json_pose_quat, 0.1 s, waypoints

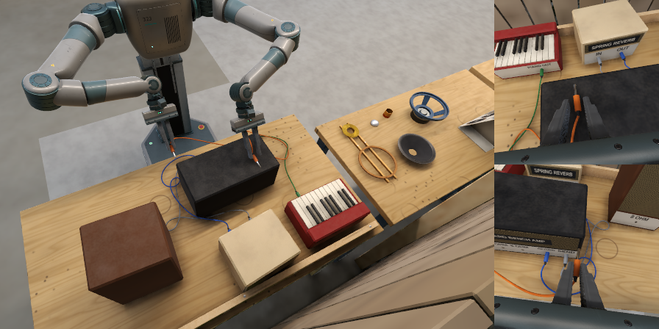R 584 -150 178, 58 0 -82, 0 -100 0, 13. L 773 146 200, 57 1 -82, 2 -100 0, 28. Base. Camera 1328 -249 1168, -45 30 -84, 45 89 8
{"right": {"position": [0.584, -0.150, 0.178], "rotation": [0.002, 0.953, 0.001, 0.302], "gripper": 0.013}, "left": {"position": [0.773, 0.146, 0.200], "rotation": [0.004, -0.954, -0.009, -0.299], "gripper": 0.028}, "base": [0.000, 0.000, 0.000]}

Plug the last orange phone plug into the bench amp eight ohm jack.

{"right": {"position": [0.584, -0.151, 0.178], "rotation": [0.002, 0.953, -0.001, 0.303], "gripper": 0.000}, "left": {"position": [0.776, 0.146, 0.190], "rotation": [0.001, -0.953, -0.005, -0.302]}, "base": [0.000, -0.001, 0.001]}
